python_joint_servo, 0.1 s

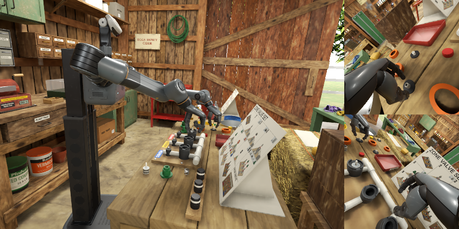R joints 55 100 -73 129 57 -39 53, 540 -300 135, 0 0 -100, 98 18 0, 22, tips 16 19 123, 26 73 125, 6 44 74, -13 40 66. L joints 54 34 -49 67 61 -52 0, 733 133 35, 0 1 -100, -82 57 1, 17, tips 16 -23 124, 26 -69 125, 6 -44 75, -13 -40 67. Torso joints 664. Base. Camera 412 -1170 431, 2 97 -25, 100 -1 4
right.servo_j([0.966, 1.744, -1.267, 2.255, 0.990, -0.688, 0.926])
right.gripper.move(0.022)
right.move_thumb(0.016, 0.019, 0.123)
right.move_index(0.026, 0.073, 0.125)
right.move_middle(0.006, 0.044, 0.074)
right.move_ring(-0.013, 0.040, 0.066)
left.servo_j([0.940, 0.598, -0.849, 1.171, 1.064, -0.914, -0.003])
left.gripper.move(0.017)
left.move_thumb(0.016, -0.023, 0.124)
left.move_index(0.026, -0.069, 0.125)
left.move_middle(0.006, -0.044, 0.075)
left.move_ring(-0.013, -0.040, 0.067)
torso.move(0.664)
base.move(0.000, 0.000, 0.000)

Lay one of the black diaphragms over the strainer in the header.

right.servo_j([0.966, 1.742, -1.267, 2.254, 0.988, -0.691, 0.929])
right.gripper.move(0.023)
right.move_index(0.026, 0.073, 0.124)
left.servo_j([0.943, 0.593, -0.852, 1.164, 1.062, -0.914, -0.005])
left.gripper.move(0.013)
left.move_thumb(0.017, -0.027, 0.124)
left.move_index(0.026, -0.065, 0.125)
left.move_middle(0.006, -0.044, 0.074)
left.move_ring(-0.013, -0.040, 0.066)
